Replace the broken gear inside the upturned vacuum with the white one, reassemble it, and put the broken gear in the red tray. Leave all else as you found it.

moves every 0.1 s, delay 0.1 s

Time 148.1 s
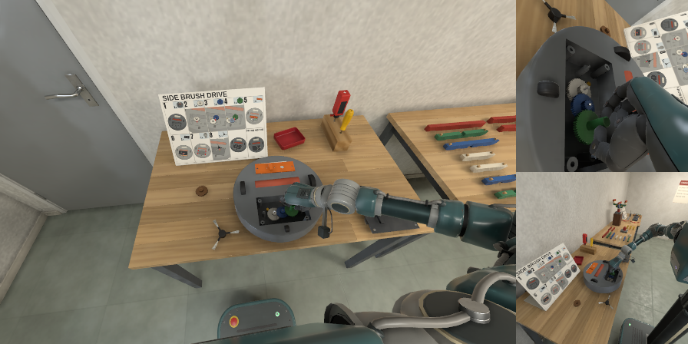C554 R533660327501598519408493539002t518534606i518557608m506545562r490543556l478542551e616577270

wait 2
Rt500503498i501496498
Rt500501500i500499500
Rt500499500i500501500
Rt500498500i500501500
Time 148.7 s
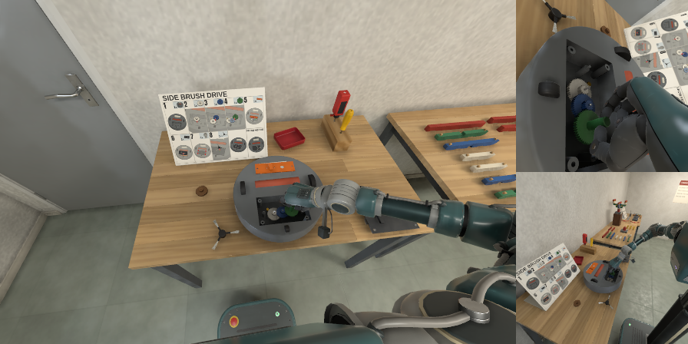C554 R533660327501598519408493539003t518534606i518558608m506545562r490543556l478542551e616577270

Rt500497500i500502499
Rt500497500i500502500
Rt500495500i499506500m500499503r500499502l500499502
Rt500497500m500498507r500499503l500499503
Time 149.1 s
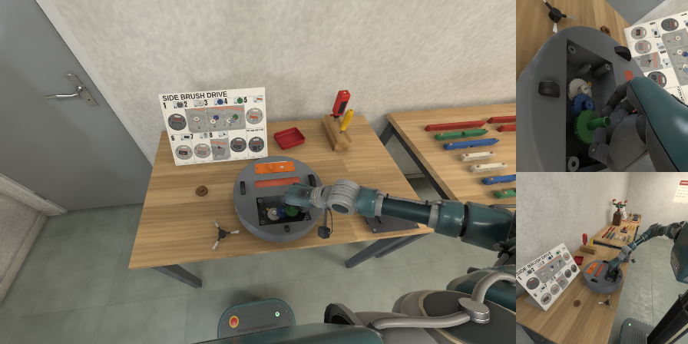C554 R533660326501598519408493539007t518531606i518560608m506545562r490543556l478542551e616577270

Rt500499500m500499508r500500505l501498505
Ri500501500m500499507r500500505l500499503
R499497499m500500505r500499503l501498504
R499492499r500500502
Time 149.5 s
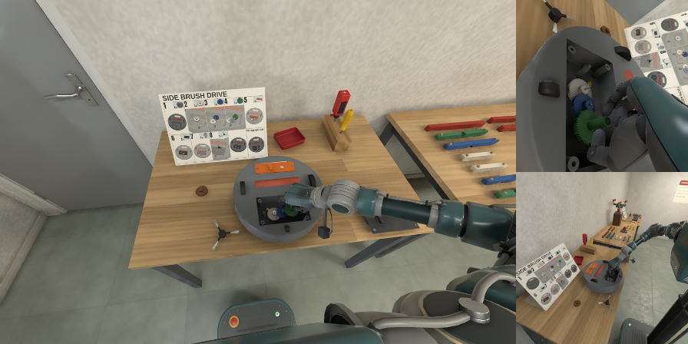C554 R533660326501598519408493539011t518528606i517565608m506543571r490542561l478540556e616577270

R498486501500499500500m500500502r500500502l501499503
R496481507499497500500r500500502e500488508
R493481516498494500500r500500502
R488488530496490500500l500500501
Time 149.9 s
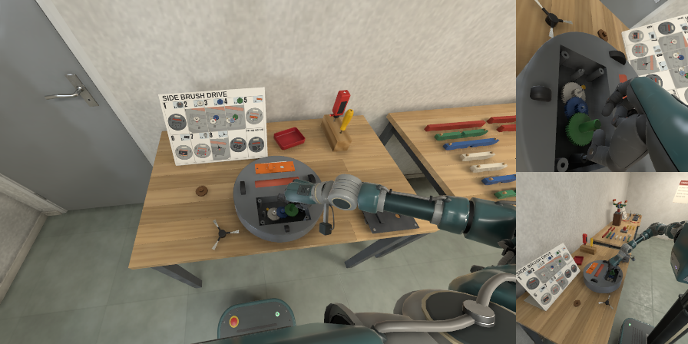C554 R532655328500598518407493537011t518529606i518565608m506543574r490541564l479539559e616574271

R483495539494486500500r500499501
R480497543494484501500r500499501
R479497543494483501500
R480498543495483501500
